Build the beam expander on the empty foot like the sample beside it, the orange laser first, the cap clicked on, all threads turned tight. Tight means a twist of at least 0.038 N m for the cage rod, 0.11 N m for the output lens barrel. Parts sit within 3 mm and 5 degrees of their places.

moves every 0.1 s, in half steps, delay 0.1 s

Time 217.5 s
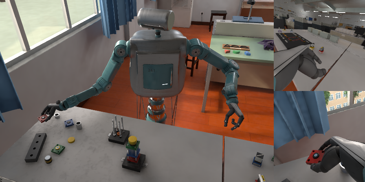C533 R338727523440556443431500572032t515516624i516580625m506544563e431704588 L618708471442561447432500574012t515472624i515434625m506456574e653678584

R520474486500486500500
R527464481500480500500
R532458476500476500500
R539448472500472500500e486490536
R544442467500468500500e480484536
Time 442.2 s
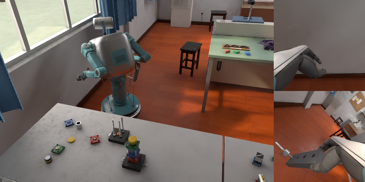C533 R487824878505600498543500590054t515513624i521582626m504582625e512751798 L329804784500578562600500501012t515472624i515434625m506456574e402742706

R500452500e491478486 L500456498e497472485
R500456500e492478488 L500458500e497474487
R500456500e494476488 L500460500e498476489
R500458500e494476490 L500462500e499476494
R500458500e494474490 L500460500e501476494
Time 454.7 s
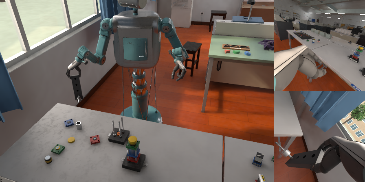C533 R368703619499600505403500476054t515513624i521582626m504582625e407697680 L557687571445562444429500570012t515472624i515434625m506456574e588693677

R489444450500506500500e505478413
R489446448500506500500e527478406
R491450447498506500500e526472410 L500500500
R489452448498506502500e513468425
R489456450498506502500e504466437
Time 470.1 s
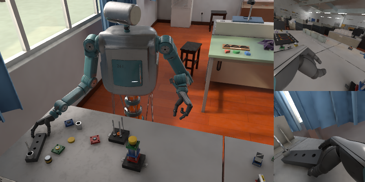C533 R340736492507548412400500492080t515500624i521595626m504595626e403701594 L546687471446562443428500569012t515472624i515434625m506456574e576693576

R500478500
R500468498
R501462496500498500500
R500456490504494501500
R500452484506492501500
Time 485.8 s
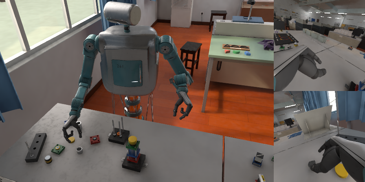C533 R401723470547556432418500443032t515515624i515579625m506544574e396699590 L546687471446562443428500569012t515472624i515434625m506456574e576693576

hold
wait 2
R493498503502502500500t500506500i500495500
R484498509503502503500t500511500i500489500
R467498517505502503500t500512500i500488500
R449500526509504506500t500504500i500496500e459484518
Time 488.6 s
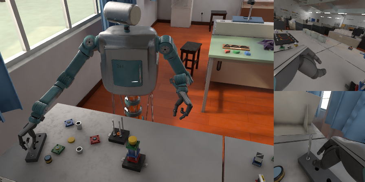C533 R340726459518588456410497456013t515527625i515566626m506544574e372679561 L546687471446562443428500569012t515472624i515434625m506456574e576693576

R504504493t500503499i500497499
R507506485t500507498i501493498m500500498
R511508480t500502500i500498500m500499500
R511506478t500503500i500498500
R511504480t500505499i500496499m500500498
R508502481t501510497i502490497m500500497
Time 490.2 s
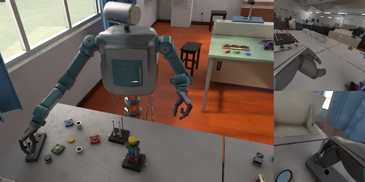C533 R343728451518588456410497456000t516537623i516556624m507543572e377677553 L546687471446562443428500569012t515472624i515434625m506456574e576693576

R500488500t500500501i500501500
R500490500t501504499i501496499m500501500
R500494500502500500500t501510497i502490497m500500497
R500496500t501507498i501493498
Rt500502500i500498500m500500497
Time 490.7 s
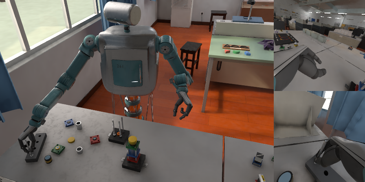C533 R343725451518588457410497456000t516540623i517553624m507544571e376677553 L546687471446562443428500569012t515472624i515434625m506456574e576693576

Ri499501501m500500497
Rm500500497
Rt499498501i499502501m500500505
Rt499502501i500498501
R500506500
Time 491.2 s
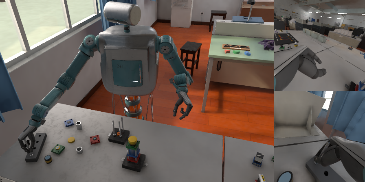C533 R344725451518589457410497456000t516540623i516554625m507543568e376677553 L546687471446562443428500569012t515472624i515434625m506456574e576693576

R500510500t500504500i501496500
R500512500t500502499
R500510500t500503499i500496499
R500508500t500501500i500499500
Rt500499500i500501500
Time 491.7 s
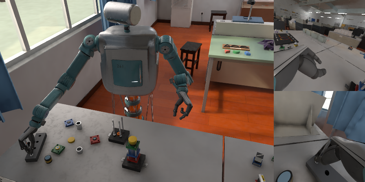C533 R343727451518589457410497456000t515541624i516553626m507544574e377677553 L546687471446562443428500569012t515472624i515434625m506456574e576693576

Rt500498500i500502500
Rt500498500i500503500
Rt500498500i499505500
Rt500495500i498512501
Rt500494500i498516499
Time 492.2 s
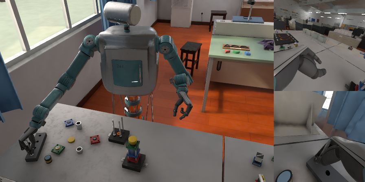C533 R343727451518589457410497456000t515537625i517552626m507544574e377677553 L546687471446562443428500569012t515472624i515434625m506456574e576693576

hold
Ri500505498
Ri500499500
Ri500497500
hold
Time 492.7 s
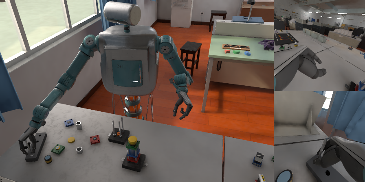C533 R343727451518589457410497456007t515532625i515564626m507544574e377677553 L546687471446562443428500569012t515472624i515434625m506456574e576693576

hold
hold
hold
R500500502
R499500504
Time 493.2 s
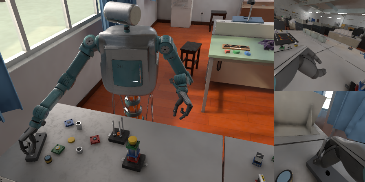C533 R343727451518589457410497456006t515532625i515562625m507544574e377677553 L546687471446562443428500569012t515472624i515434625m506456574e576693576

R497502503498500500500
R497502503
hold
hold
Rt500504499i500499500
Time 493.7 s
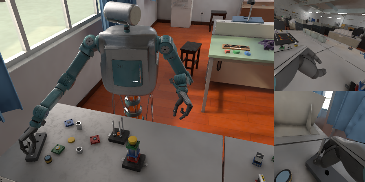C533 R343728452518588456410497456006t515532625i515562625m507544574e377677554 L546687471446562443428500569012t515472624i515434625m506456574e576693576

Rt500506500i500496501
hold
Rt500504500i501495500
Rt500505500i501493500
Ri501493500
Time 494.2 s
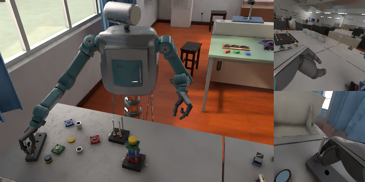C533 R343728452518588456410497456000t515537625i516558626m507544574e377677554 L546687471446562443428500569012t515472624i515434625m506456574e576693576

Rt500502499i500497499
Rt500506498i501494497m500500499
Rt501511496i502491496m500500497
Rt501513495i502489495
R500498500m500500497
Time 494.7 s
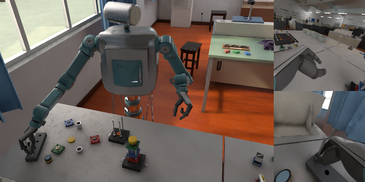C533 R343728452518588456410497456000t515538625i516556626m507544573e377677554 L546687471446562443428500569012t515472624i515434625m506456574e576693576

R500494500t501508497i501492497m500500497
R500490500t501504499i501495499m500500497
R500488500m500500497
R500488500m500500497
R500492500
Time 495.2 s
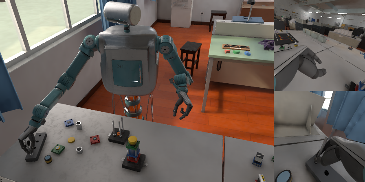C533 R343726452518588456410497456000t515539624i517556626m507544568e376677554 L546687471446562443428500569012t515472624i515434625m506456574e576693576

Rt501507498i500493498
Rt501508497m500500498
Rt501509497i501491497m500501498
Rt502510497i502490496m500501498
Rt502510497i502489496m500501498
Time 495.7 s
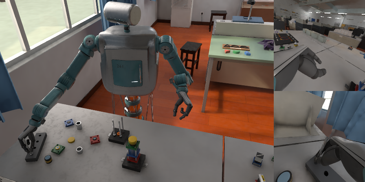C533 R343725452518588456410497456000t515539624i516555626m507544565e376677554 L546687471446562443428500569012t515472624i515434625m506456574e576693576

Rt502511497i502489496
R500504500
R500508500t502511496
R500510500
R500510500t501508497i501492497
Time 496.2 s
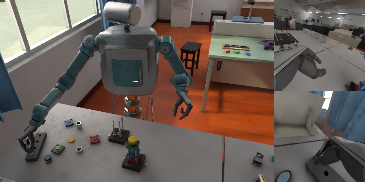C533 R343726452518588456410497456000t516541624i517553625m507545563e376677554 L546687471446562443428500569012t515472624i515434625m506456574e576693576

R500508500t499500500i500501500
Rt499497501i499503501
Rt499493501i499507501m500498503
Rt500491500i499508500m500499504
Rt500492500m500499508
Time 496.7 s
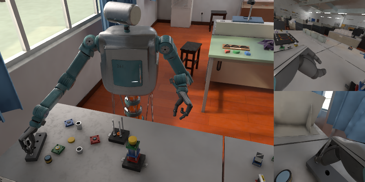C533 R343727452518588456410497456000t515538624i516556626m507544565e377677554 L546687471446562443428500569012t515472624i515434625m506456574e576693576

hold
hold
Rm499500502
Rm499500502
hold
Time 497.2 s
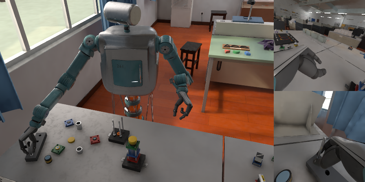C533 R343727452518588456410497456006t515532624i516562625m506544572e377677554 L546687471446562443428500569012t515472624i515434625m506456574e576693576

Rm500500502
hold
R500500502
R497500503t500502500i500498500
Rt500504500i500496500
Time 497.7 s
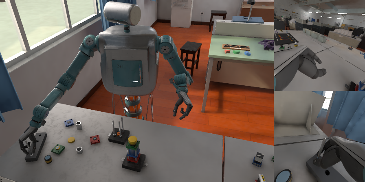C533 R343727452518588456410497456006t515532624i516562625m506543574e377678554 L546687471446562443428500569012t515472624i515434625m506456574e576693576

R500498502500500502500
Rt499504500i500496500
R500500500t500504500i501496500
Ri501496500
Ri500498500
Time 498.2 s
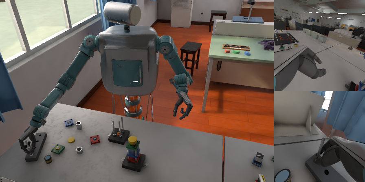C533 R343727452517588456410496456000t515536624i516557626m506544574e377678554 L546687471446562443428500569012t515472624i515434625m506456574e576693576

Rt500503499i500497499
Rt501507497i501493497m500500497
Rt501509496i502491496
Rt501509497m500500497
R500494500i501491497m500500497
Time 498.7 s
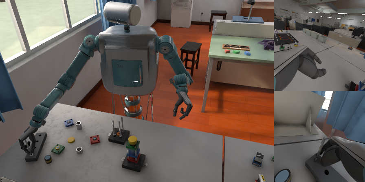C533 R343728452517588456410496456000t515538623i517555625m506544571e377678554 L546687471446562443428500569012t515472624i515434625m506456574e576693576

R500490500t501507498i501493498m500500497
R498488500t500504499i500496499m500500497
R498488500m500500497
Ri500496499m500500497
R500496500t501505499
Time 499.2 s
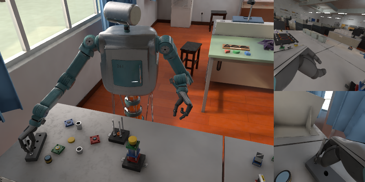C533 R343725452517588456410496456000t515537624i516555625m506544567e376678555 L546687471446562443428500569012t515472624i515434625m506456574e576693576

Rt501506498i501494498
Rt501507498i501493498m500501498
Rt501508497i501492497
Rt501509497i501491497m500501498
Rt502510497i502490496m500500498
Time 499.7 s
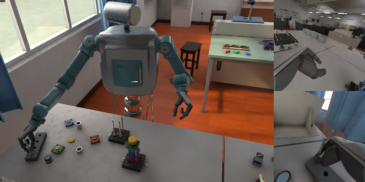C533 R343725452517588456410496456000t515538624i516555625m506545565e376678555 L546687471446562443428500569012t515472624i515434625m506456574e576693576

R500504500
R500508500
R500510500t501510497
R500510500t501508498i501494498
Rt500503499i500498499
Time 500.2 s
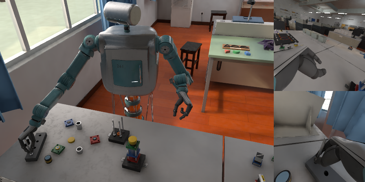C533 R343727452517588456410496456000t515538624i517554625m506545563e377678554 L546687471446562443428500569012t515472624i515434625m506456574e576693576

R500502500t500499500i500501500
Rt500498500i500501500
Rt500498500i500501500
Rt500498500i499502500
Rt500497500i499503500
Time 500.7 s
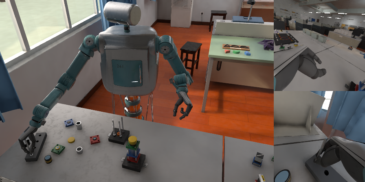C533 R343727452517588456410496456000t515535624i517556625m506545563e377678554 L546687471446562443428500569012t515472624i515434625m506456574e576693576

Ri499503500m500500501
Ri499503500m500499505
Rt500498500i499503500m500499504
Rm500499507
Rm500500504
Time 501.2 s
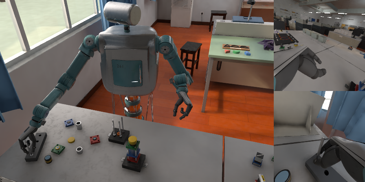C533 R343727452517588456410496456005t515532624i515561625m506544567e377678554 L546687471446562443428500569012t515472624i515434625m506456574e576693576

Rm500501504
Rm500501503
Rm500500502
R500502502500500498500m500500502
R499502504t500502500i500498500m500499502
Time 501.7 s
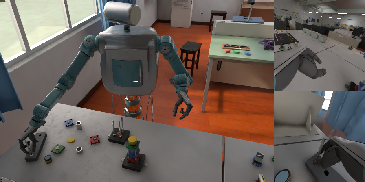C533 R343727452517588456410496456006t515532624i515562625m507544572e377678554 L546687471446562443428500569012t515472624i515434625m506456574e576693576

R499502504t500504500i500496500
hold
Rt500504500i500495500
Rt500504500i500495500
Rt500504500i501495500
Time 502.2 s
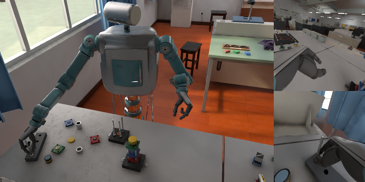C533 R343728453518588456410497456000t515536624i516557626m507543574e376678555 L546687471446562443428500569012t515472624i515434625m506456574e576693576

Rt500501499i500498499
Rt501505498i501495498m500500499
Rt501509497i502491496m500500497
Rt501511496i502490496
R500498500m500500497
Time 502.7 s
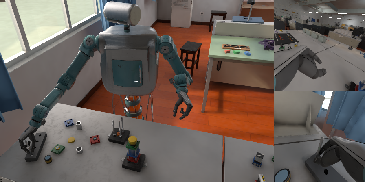C533 R343728453518588456410497456000t515537624i517555625m507543572e376678555 L546687471446562443428500569012t515472624i515434625m506456574e576693576

R500494500t501510497m500500497
R500490500i501490497m500500497
R500488500m500500497
R500490502e491494504
R500492500m500500497
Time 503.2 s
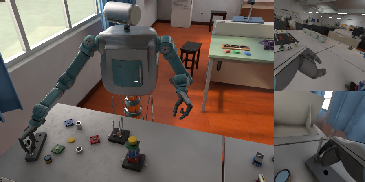C533 R343726453518588456410497456000t515537624i516555625m507543568e375677555 L546687471446562443428500569012t515472624i515434625m506456574e576693576

hold
hold
Rt502510497m500501497
hold
hold
